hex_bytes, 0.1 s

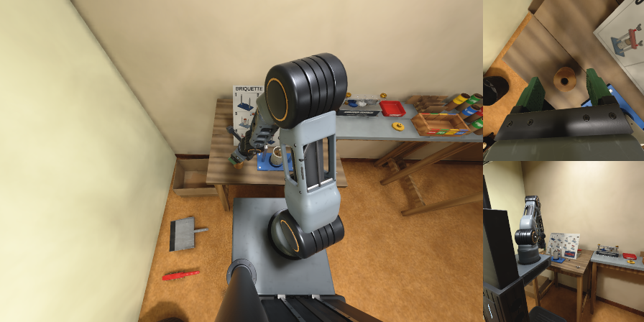R -17 671 393, -34 90 25, 59 0 81, 72. Base. Head 0 62. Camera 1593, 0 88 47, 100 0 0

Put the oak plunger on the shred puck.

7D97F686E8008008003B7800800800800800
